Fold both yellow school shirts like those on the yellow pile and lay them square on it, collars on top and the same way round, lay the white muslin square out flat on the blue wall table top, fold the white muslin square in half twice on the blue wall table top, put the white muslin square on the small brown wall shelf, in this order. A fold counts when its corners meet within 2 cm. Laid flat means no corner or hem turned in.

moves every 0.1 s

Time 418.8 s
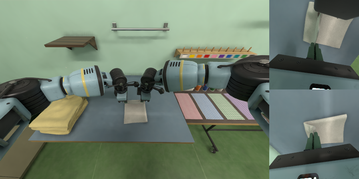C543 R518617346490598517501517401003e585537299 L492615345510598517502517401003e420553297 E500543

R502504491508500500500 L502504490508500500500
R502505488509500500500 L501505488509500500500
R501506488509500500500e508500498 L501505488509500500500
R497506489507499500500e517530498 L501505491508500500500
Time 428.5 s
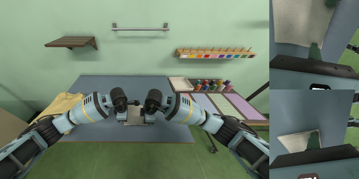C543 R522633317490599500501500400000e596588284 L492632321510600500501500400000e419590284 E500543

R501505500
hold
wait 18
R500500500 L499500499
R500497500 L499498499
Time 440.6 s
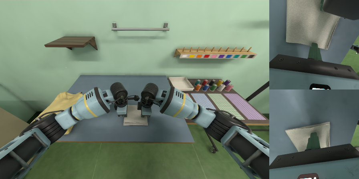C543 R519633326490600500501500400000e590585288 L492631327510600500501500400000e422588286 E500543

R499508499 L500507499
R500505500 L500504500
R500503500 L500502500
hold
L500500499
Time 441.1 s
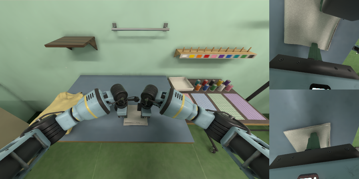C543 R519634326490600500501500400000e590586288 L492632327510600500501500400000e422589286 E500543

L500500497
L499500496
L499500496
L500500495
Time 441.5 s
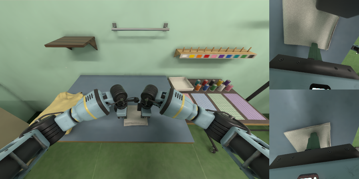C543 R519634326490600500501500400000e590586288 L491632326510600500501500400000e421589285 E500543

Le497498501
hold
hold
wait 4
L500500499
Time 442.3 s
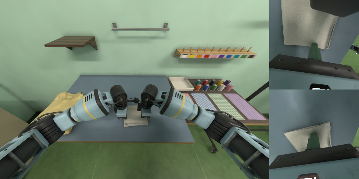C543 R519634326490600500501500400000e590586288 L492632325510600500501500400000e420589285 E500543

hold
L500500500
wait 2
R500499500 L500498500
R500495500 L500496500
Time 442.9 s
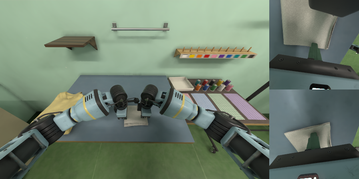C543 R519634326490600500501500400000e590586288 L492631324510600500501500400000e420589285 E500543

R500491500 L500494501
R500488500 L500492501
R500487503 L500489504
R501485508 L500487508
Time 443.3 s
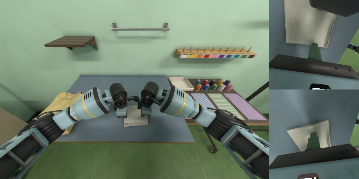C543 R519629327490599500501500400000e590584289 L492628325510600500501500400000e421587286 E500543

R502483514 L501484515
R503481520 L502481521
R504479525 L501478527
R504478526 L501478527
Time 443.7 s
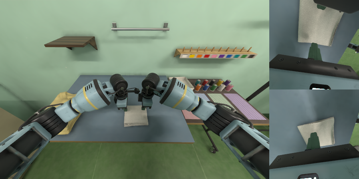C543 R520621335490599500500500400000e588579292 L492620334510600500501500400000e424581290 E500543

R502486516 L501485517
L501495506
R500500500
hold
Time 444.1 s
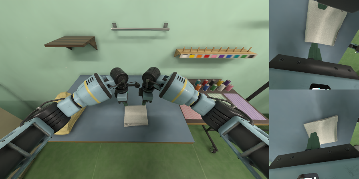C543 R520617339490599500501500400000e586576294 L492616338510600500501500400000e427578292 E500543

B499500500
B491499500
B477499500
B461498501
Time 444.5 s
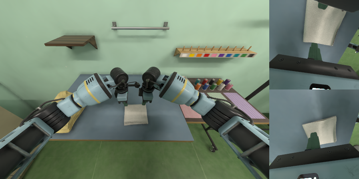C543 R520618338490600500500500400000e586576292 L492616338510600499501499400000e427578291 E500543

B451497501
B449497501
B455497501
B466498501
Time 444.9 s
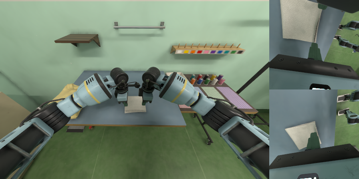C542 R520617339490599501501501400000e586576295 L492616338510600500501500400000e427578293 E500543

B482499500
hold
hold
hold
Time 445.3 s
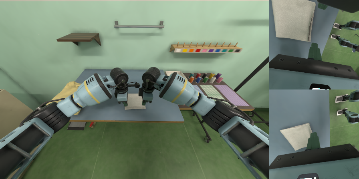C543 R520617339490600500500500400000e586576293 L492616338510600500501500400000e427578292 E500543

hold
hold
hold
hold
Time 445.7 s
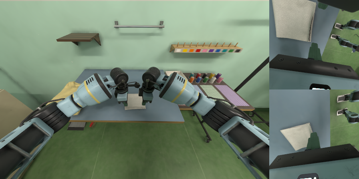C543 R520617339490600500500500400000e586576294 L492616338510600500501500400000e427578292 E500543

hold
hold
R500505513 L500506512
R499510525 L500512525
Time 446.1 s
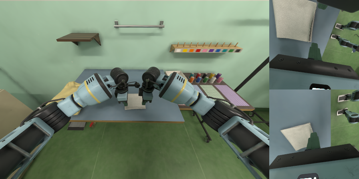C543 R520618341490599500501500400000e585576294 L492617340510600500501500400000e428578293 E500543

R499513528 L500514528
R500513525 L500513524
R500512519 L501513518
R499512515 L501513514
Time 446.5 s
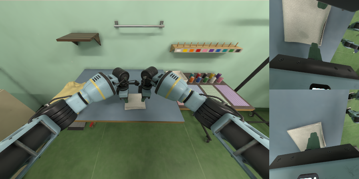C543 R520623352490600500501500400000e578574296 L492623351510600500501500400000e435576294 E500543

R499513511 L500514510
R499513508 L500514508
R499513505 L501513505
R499512503 L501511503
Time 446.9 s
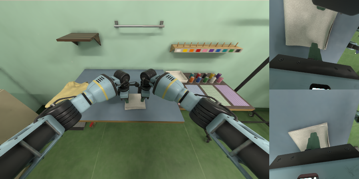C543 R520629355490600500501500400000e574575296 L493629354509600500501500400000e438577294 E500543

R500511502 L500509501500500499500
R500509501 L500507500
R500507500 L500505500
R500506500 L500504500
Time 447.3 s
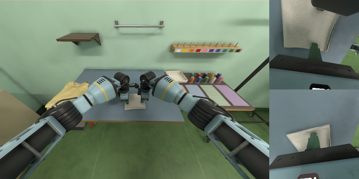C543 R520633356490600500501500400000e573576295 L493632355510599500501500400000e439578294 E500543

hold
hold
hold
R500501495 L500503494
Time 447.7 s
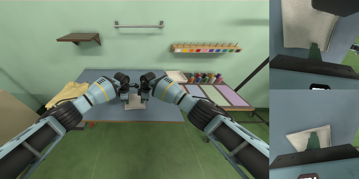C543 R520634356490600500501500400000e572576295 L493632355510599500501500400000e439578294 E500543

R500501489 L500503489
R500501486 L500503486
R500501486 L499503485
R501501486 L499503486
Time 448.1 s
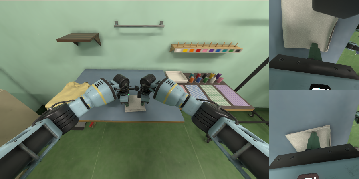C543 R520634350490600501501501400000e577579294 L493632349510599501501500400000e434580293 E500543

R501501486 L499503487
R500501487 L500503486
R500501487 L500503486
R500501487 L499503486
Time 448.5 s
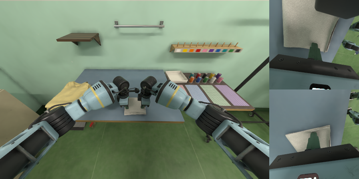C543 R520634344490600501500501400000e582581292 L493632344510599501501500400000e431583291 E500543

R501501487 L499503486
R500501486 L499503486
R500501486 L500503486
R500501487 L500503486
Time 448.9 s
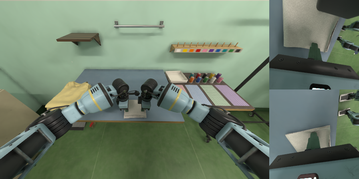C543 R520634338490600501500501400000e585583291 L493632338511599501501500400000e427585289 E500543

R500501487 L499503486
R500501487 L499503487
R501501487 L499503487
R501501486 L500503486
